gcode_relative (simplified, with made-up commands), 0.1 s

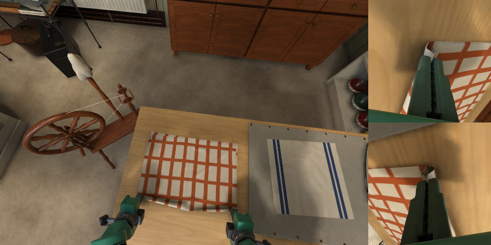R 208 -189 861, 48 1 -88, -88 -2 -48, 2. L 202 174 862, 48 1 -88, 88 1 48, 2. Base. Camera 255 8 1591, 36 5 -93, 15 -99 0

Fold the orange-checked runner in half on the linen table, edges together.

T1 G91 G1 X-3.7 Y0.2 Z-1.2 A0.0 B0.0 C0.0 S0.0
T2 G91 G1 X-3.1 Y0.1 Z-1.8 A0.0 B0.0 C0.0 S0.0
